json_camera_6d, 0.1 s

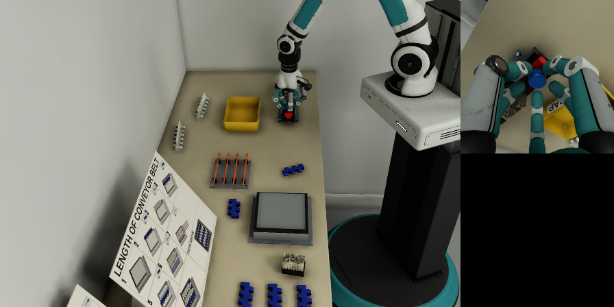R 219 -183 1756, 7 78 63, -95 -14 27, 34, tips 0 -25 147, 25 -8 147, 15 20 146, -15 21 146, -25 -8 147. Base. Camera 1056, -6 -78 -62
{"arm": {"position": [0.219, -0.183, 1.756], "rotation": [-0.297, 0.614, -0.731, -0.953, -0.137, 0.272], "gripper": 0.034, "thumb": [0.000, -0.025, 0.147], "index": [0.025, -0.008, 0.147], "middle": [0.015, 0.020, 0.146], "ring": [-0.015, 0.021, 0.146], "little": [-0.025, -0.008, 0.147]}, "base": [0.000, 0.000, 0.000]}

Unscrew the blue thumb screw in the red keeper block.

{"arm": {"position": [0.219, -0.183, 1.756], "rotation": [-0.690, 0.486, -0.536, -0.721, -0.394, 0.570], "gripper": 0.035, "thumb": [0.000, -0.026, 0.146], "index": [0.024, -0.008, 0.147], "middle": [0.015, 0.020, 0.146], "ring": [-0.015, 0.021, 0.147], "little": [-0.024, -0.008, 0.147]}, "base": [0.000, 0.000, 0.000]}
